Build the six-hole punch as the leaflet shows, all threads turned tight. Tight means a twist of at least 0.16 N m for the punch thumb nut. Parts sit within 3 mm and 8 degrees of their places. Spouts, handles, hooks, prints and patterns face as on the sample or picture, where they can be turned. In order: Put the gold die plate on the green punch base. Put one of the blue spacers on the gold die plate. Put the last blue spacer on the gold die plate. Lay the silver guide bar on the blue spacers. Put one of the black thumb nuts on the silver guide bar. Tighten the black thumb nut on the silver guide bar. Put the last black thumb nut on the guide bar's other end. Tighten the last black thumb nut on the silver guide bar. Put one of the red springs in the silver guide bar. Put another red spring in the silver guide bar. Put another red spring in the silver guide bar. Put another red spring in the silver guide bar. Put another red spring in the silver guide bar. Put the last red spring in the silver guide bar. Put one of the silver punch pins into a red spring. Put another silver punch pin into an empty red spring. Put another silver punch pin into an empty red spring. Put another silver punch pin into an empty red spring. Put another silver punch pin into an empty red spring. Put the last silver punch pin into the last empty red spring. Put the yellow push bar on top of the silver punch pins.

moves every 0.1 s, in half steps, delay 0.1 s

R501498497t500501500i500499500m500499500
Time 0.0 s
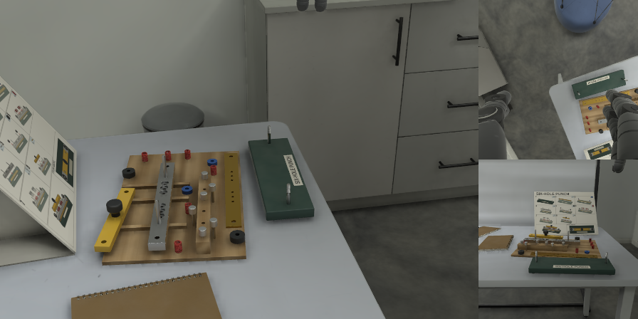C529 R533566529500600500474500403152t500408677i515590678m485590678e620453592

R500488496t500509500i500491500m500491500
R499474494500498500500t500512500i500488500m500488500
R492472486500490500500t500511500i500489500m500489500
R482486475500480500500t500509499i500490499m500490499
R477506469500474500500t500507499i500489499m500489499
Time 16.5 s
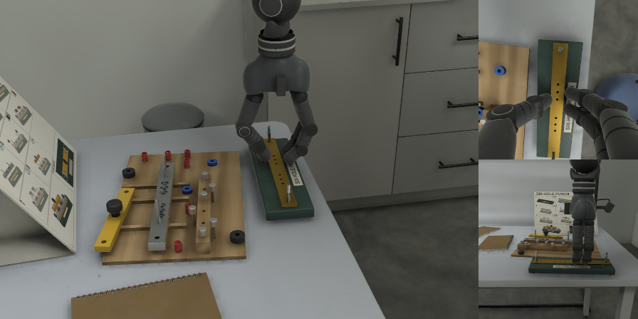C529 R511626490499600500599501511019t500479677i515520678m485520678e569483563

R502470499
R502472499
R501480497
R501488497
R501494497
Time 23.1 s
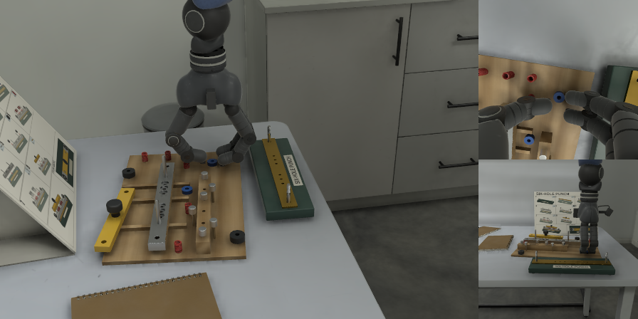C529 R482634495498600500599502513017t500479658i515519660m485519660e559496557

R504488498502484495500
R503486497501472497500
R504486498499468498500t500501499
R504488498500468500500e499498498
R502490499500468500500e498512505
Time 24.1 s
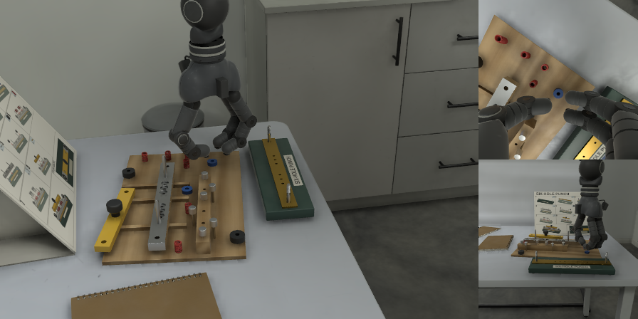C529 R483630496500600500582500557017t500479659i515519660m485519660e560492556

hold
R502506499
R502516499
R502520499
R501518497
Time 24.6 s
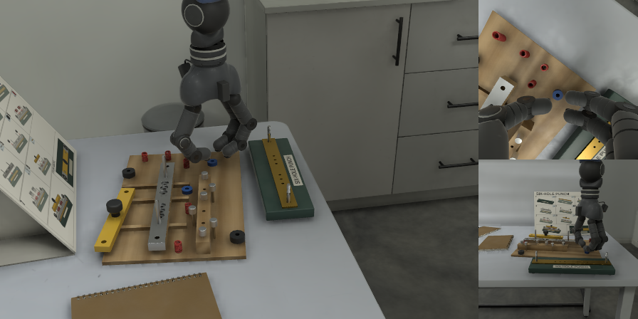C529 R483632496500600500581500558017t500479659i515519660m485519660e560493556

R501514497
R501512497
hold
R502500499
hold
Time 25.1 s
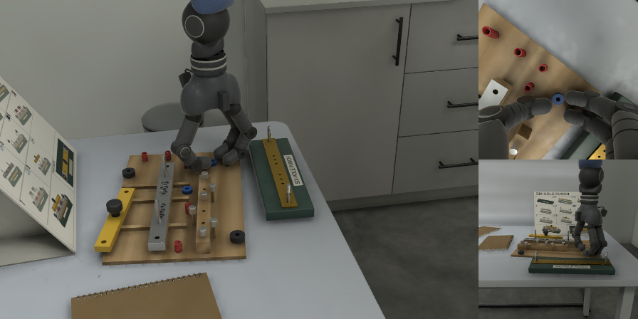C529 R483636496500600500581500558017t500479659i515519660m485519660e559496556

hold
Rt500504500i500496500m500496500
Rt500505500i500495500m500495500
Rm500495500
Rt500504500i500495500m500495500
Rt500499500i500500501m500495500
Ri500500499m500495500
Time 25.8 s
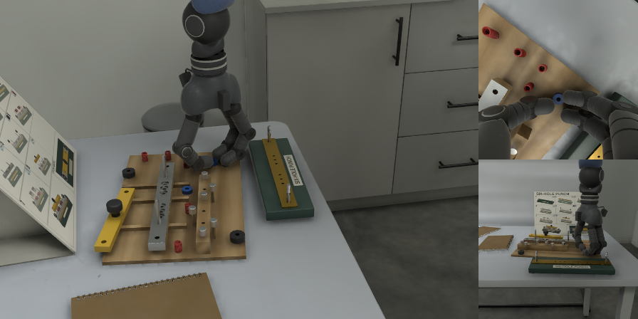C529 R483636496500600500581500558009t500483659i515516660m485514660e559496556

Ri500500499m500495500
Rt500501499i500498499m500500499
Rt500504498i500497499m500499499
Ri500496499
Rm500499499
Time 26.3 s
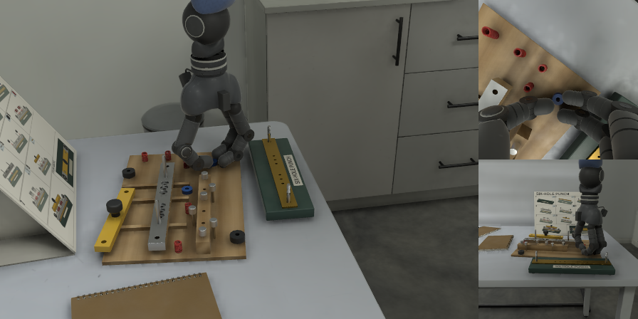C529 R483636496500600500581500558007t500483658i515515660m485510659e559496556

Rt500504498i500495498m500499499
Rt500505498m500498499
Ri500494498
hold
Rt500506497i500493497m500498499
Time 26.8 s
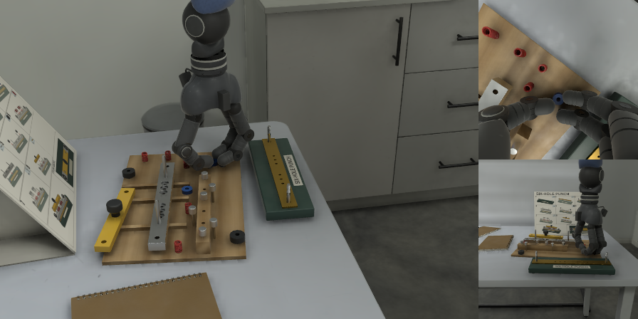C529 R483636496500600500581500558006t500484659i515515660m485508658e559495556

hold
R499496498
R501486497
R503472497
R509452487
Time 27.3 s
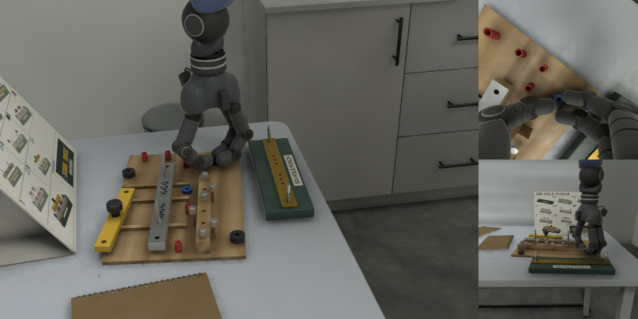C529 R483635496500600500581500558004t500484659i515516661m485506658e559495556

R519438474
R538440452e509462485
R554452434
R565464420
R568472417
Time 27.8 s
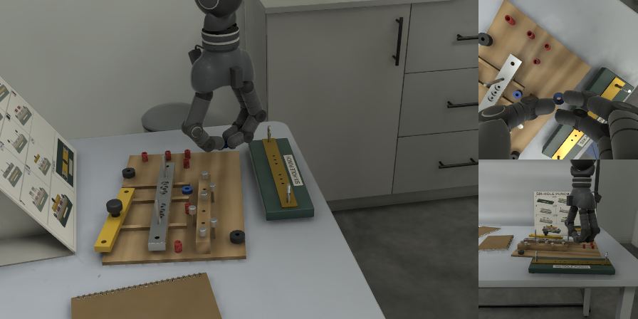C529 R490622486499600500581501558004t500484659i515516661m485506658e562486554

R567476415
R567476415
R568476417e492484462
R563482421
R552502435
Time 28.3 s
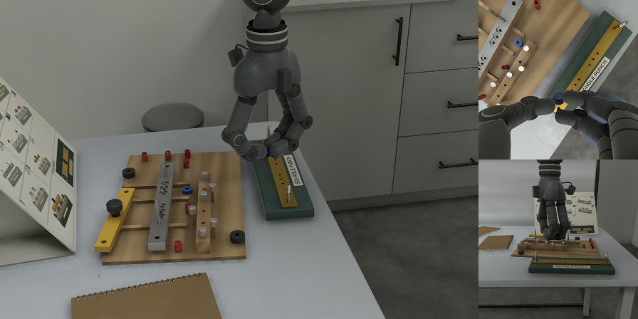C529 R508616464499600500582500558004t500484659i515516661m485506658e561481547

R540524452
R523532472
R508526490
R503514497
hold
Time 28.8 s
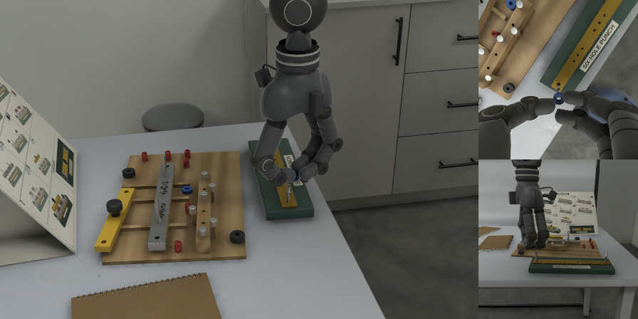C529 R516621453500600500582500558004t500484659i515516661m485506658e558484541

hold
Ri500492496
hold
hold
hold
hold
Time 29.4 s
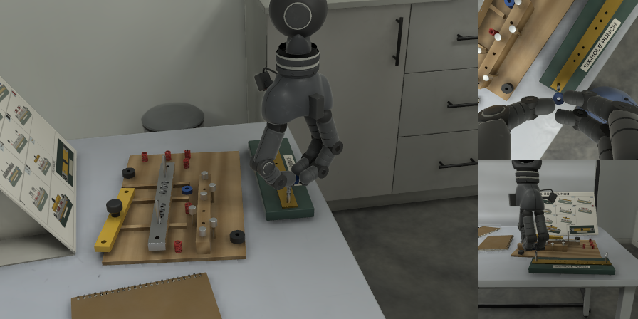C529 R517621453500600500581500558004t500484659i515516661m485506658e558484542

R500500500
R496502502
R495502504
R495502504
R497502503
R497502503
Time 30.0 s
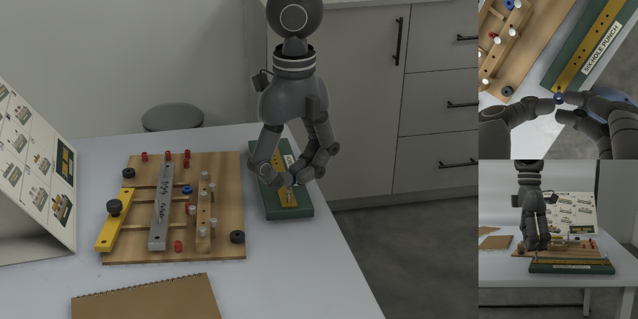C529 R515622454500600500581500558004t500484659i515516661m485506658e557485542

R497500503
R498500501
R500502500
R501506497
R501508497
